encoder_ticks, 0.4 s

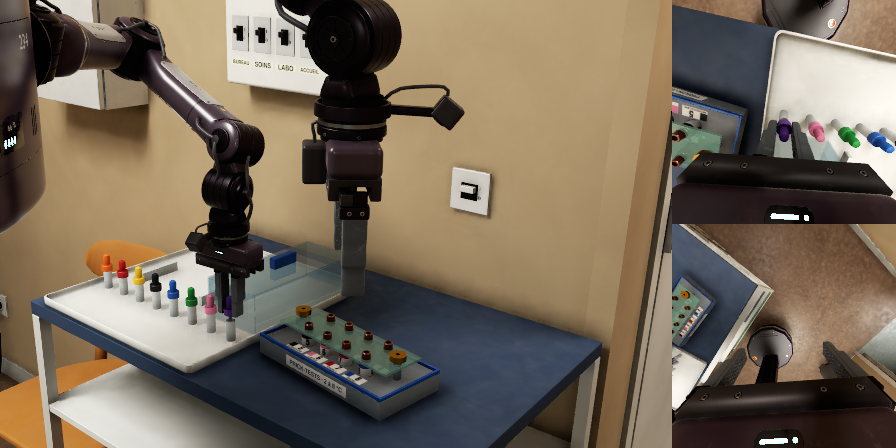R joints 135 32 -130 98 -72 34 148, 505 -199 355, 0 0 -100, 0 -100 0, 110. L joints 73 74 -105 115 -63 -17 1, 346 325 67, 0 0 -100, -81 59 0, 20. Torso joints 893. Base. Camera 452 -897 620, 6 95 -31, 100 -5 2
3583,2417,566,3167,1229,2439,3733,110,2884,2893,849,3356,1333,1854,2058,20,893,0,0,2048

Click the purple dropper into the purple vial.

3581,2415,565,3164,1229,2440,3731,110,2945,2887,916,3387,1213,1910,2194,0,893,0,0,2048
